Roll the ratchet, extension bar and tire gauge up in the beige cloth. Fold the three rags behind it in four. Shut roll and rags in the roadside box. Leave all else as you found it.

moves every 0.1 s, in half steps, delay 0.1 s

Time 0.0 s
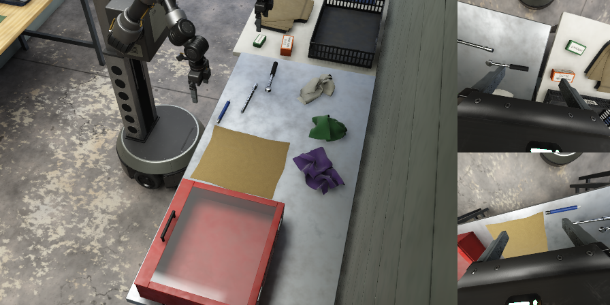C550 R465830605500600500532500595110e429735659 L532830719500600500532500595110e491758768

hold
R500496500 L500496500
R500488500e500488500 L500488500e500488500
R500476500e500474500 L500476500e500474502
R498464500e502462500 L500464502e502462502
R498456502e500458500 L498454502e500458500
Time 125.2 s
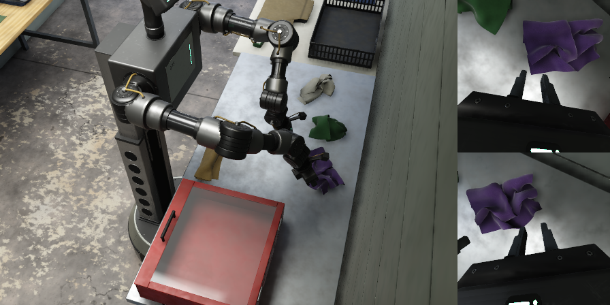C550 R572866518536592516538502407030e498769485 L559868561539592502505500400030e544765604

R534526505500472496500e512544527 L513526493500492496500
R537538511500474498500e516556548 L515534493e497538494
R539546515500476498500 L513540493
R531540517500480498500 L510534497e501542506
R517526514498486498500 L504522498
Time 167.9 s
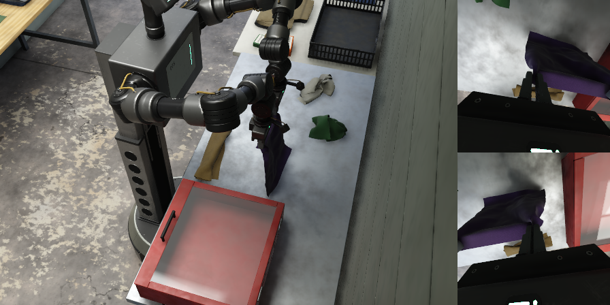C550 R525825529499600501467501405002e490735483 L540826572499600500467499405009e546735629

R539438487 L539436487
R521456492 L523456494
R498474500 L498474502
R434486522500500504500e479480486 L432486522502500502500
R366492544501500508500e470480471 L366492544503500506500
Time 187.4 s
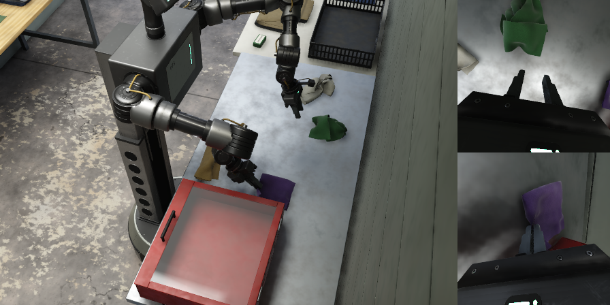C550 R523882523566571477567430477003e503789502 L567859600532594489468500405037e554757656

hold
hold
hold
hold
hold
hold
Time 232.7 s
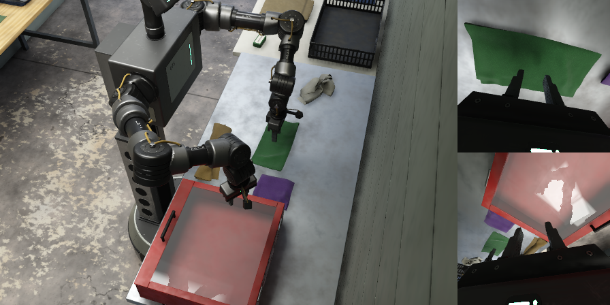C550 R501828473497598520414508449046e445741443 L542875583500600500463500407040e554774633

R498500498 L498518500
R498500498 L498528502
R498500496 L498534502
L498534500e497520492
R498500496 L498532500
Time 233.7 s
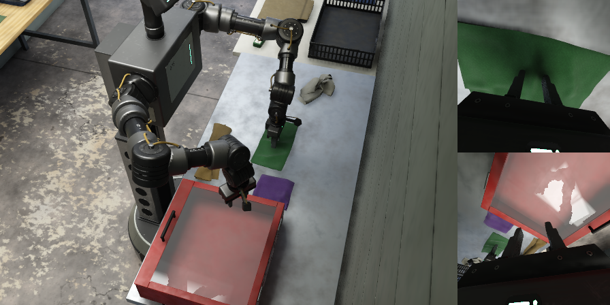C550 R500828472497598520414508449046e445741443 L541885582500600500463500407035e553781631

R500500496 L500506502500500500495
hold
R500500498 L498504502500500500495
R500500496
R500500496 L500504502500500500495
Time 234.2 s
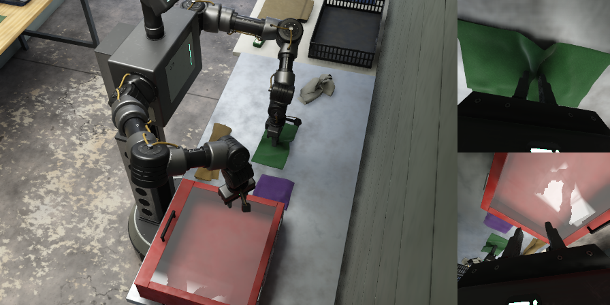C550 R499828471497598520414508449046e444741443 L541885582500600500463500407020e553781632

R500500496
R498500498 L500504502500500500494
R498500498
R500500498 L500506500500500502497
R500500496
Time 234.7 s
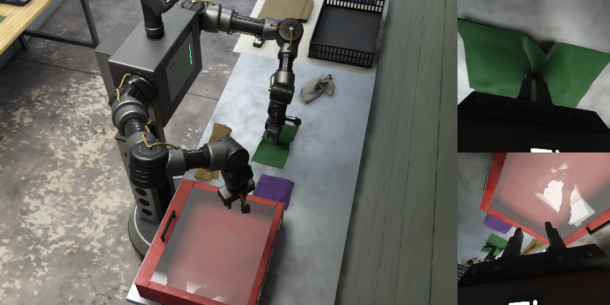C550 R499829470497598520414508449046e443742442 L541885582500600500463500407010e553781632

R500500496
R500500496
R500500496
hold
hold
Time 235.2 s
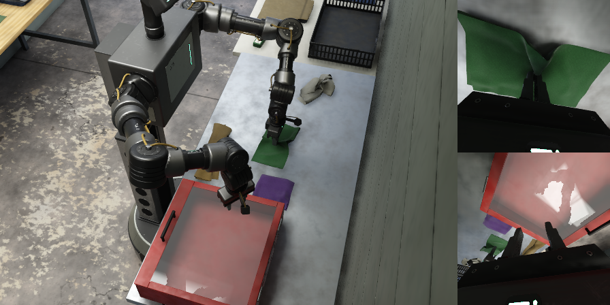C550 R499829469497598520414508449046e443742442 L541885582500600500463500407005e553782632

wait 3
R502500500
hold
hold
R502500500
hold
L498502502
L498492502
L498476500500500500495
L496456500
L492442499
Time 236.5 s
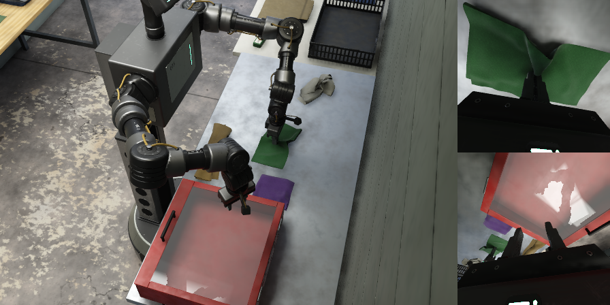C550 R499829469497598520414508449046e443742442 L541883583500600500463500407004e553780632

L488438499498498500500
L484438499496498502500
L482442498496498504500
L480444496496496504500e501458510
L476444496496496502500e499458506
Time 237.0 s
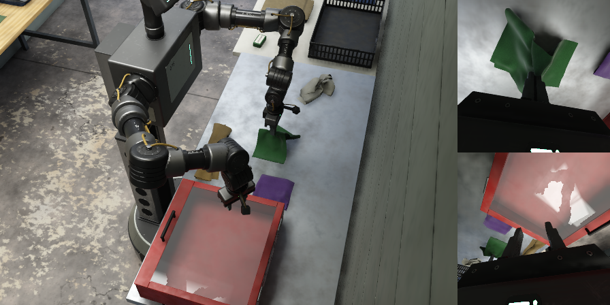C550 R499828469497598520414508449046e443742442 L538867582499600497464497407002e554770635

L472444496494498501500e499462510
L468450493494498503500e499470510
L470458493494498503500e499474508
L476470496
L482478496496498502500
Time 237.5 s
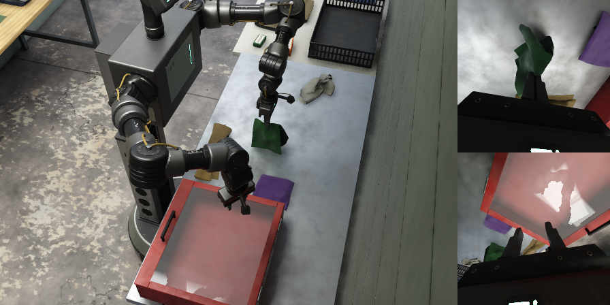C550 R499828469497598520414508449046e443742442 L531854581497600492467491406002e554760638

L488490497
hold
hold
hold
hold
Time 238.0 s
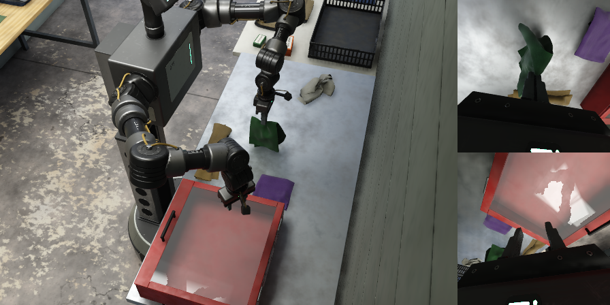C550 R499829469497598520414508449046e443741442 L528851580497599490468489406002e554759638

hold
hold
hold
hold
hold
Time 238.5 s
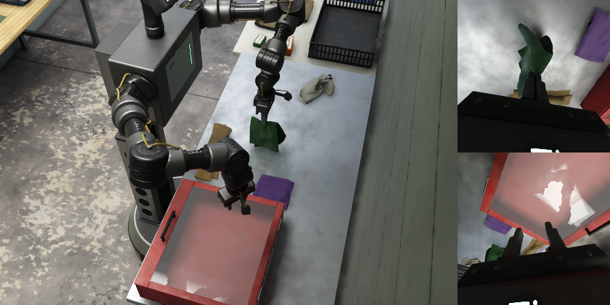C550 R499829469497598520414508449046e443741442 L528851580497599490468489406002e554759638

hold
hold
hold
L477478482494500501500
L455458460490500505500
L441458437486502505500
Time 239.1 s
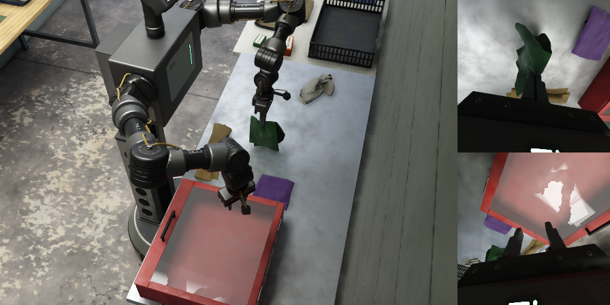C550 R499829469497598519414508449046e443741442 L525848578496599487468486406002e554758637

L435470418483500507500
L432484404483500507500e484506426
L441492400486500505500e481506422
L448496403488500505500e477512422
L456498412488500505500e478514434
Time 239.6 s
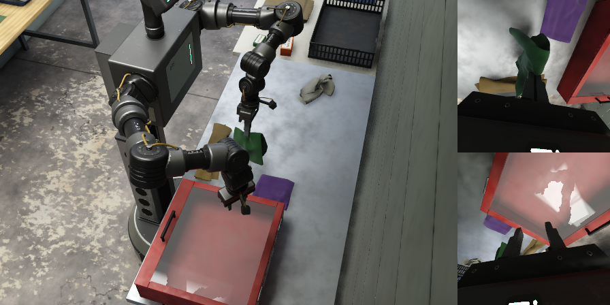C550 R499829469497598519414508449046e443742442 L509843555491596475469473409002e550757621

L466498427488500503500e482514450
L472500429490500503500
L462504386488500505500
L454518357482500504500
L487574461477500506500
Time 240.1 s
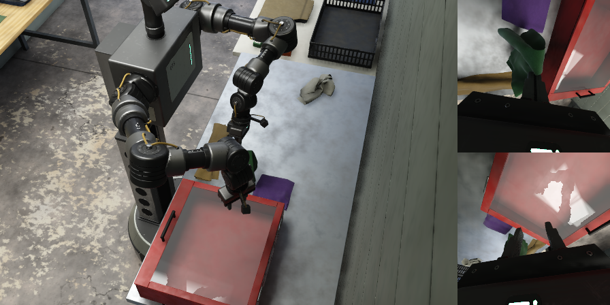C550 R499828469497598519414508449046e443742442 L499843530487593465470463412002e543762604

L532630589471500508500e564638644
L543658630467498511500e559672696
L531652603467498513500e517670676
L520608572471498509500e491632644
L514556547475500506500e487580619
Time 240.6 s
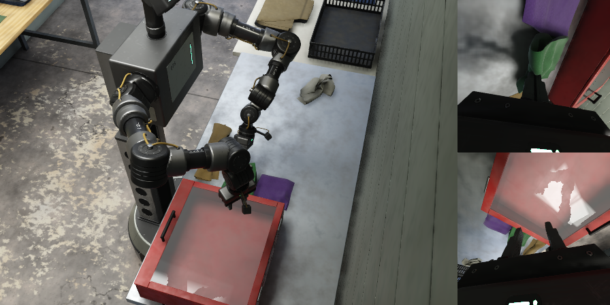C550 R500828470497598519414508449046e443742442 L504876545480580444475440424002e549796629

L507526531482500504500e488546593
L506518525486500505500e488532567
L506510519490500503500e493516539
L507504513
hold
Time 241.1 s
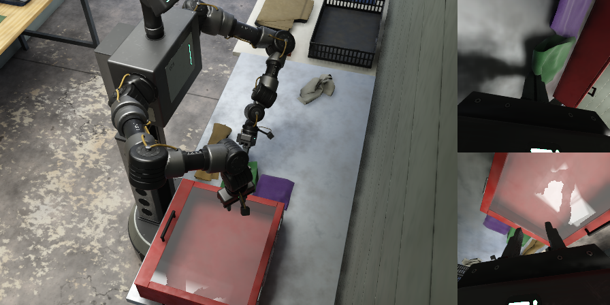C550 R499829469497598520414508449046e443742442 L506882551477571433477429433002e547809651

hold
hold
hold
L500500502
L498500502
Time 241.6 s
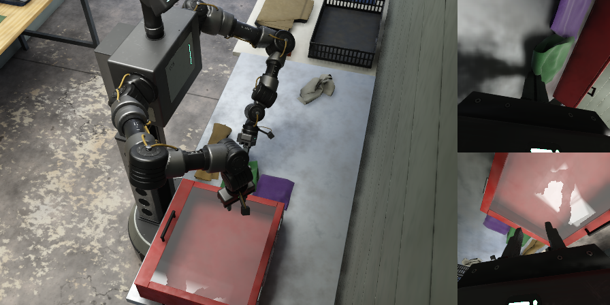C550 R499829468497598520414508449046e443742442 L506882551477571433477429433002e547809651

L498500500
hold
hold
hold
hold
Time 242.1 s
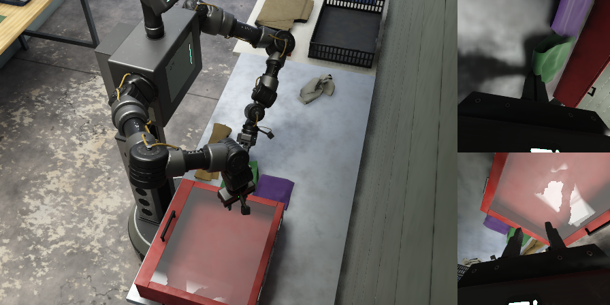C550 R499829469497598520414508449046e443742442 L506882551477571433477429433002e547809651

L500498504500500502510
L497496506500500500516
L497494506500500500500
L499494508
L501496512
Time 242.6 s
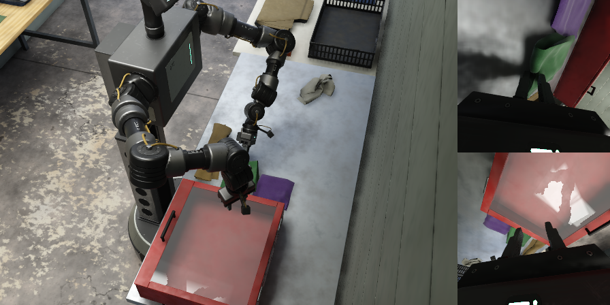C550 R499829469497598520414508449046e443742442 L506881552477571433477429433018e547808652

L505498516
L508496523
L510496525
L505496516
hold
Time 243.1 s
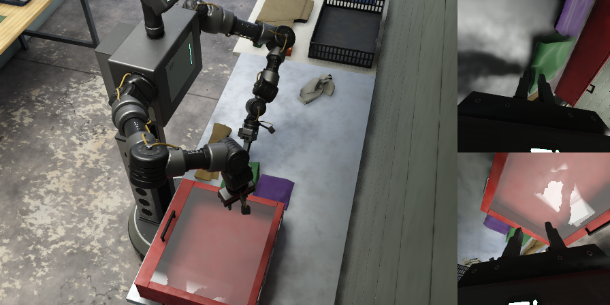C550 R499829469497598520414508449046e443742442 L508880558477571433477429433018e547807657

L500500500
hold
hold
hold
L500500502
hold
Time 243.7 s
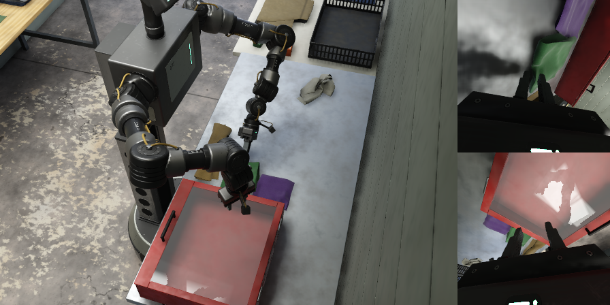C550 R499829469497598520414508449046e443742442 L508880558477571433477429433018e547807658

L500500502
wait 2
L508494519504500498500
L517486540508500497503
L525480554513496493500
L529476563515494491505
